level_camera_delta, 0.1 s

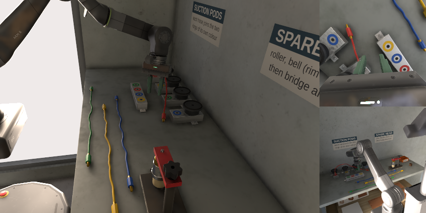R 3 411 837, -6 99 -15, -95 0 32, 35. Base. Camera 483, 3 50 87, 100 -6 0

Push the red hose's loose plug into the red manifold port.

R519501457489486502500 B500500500
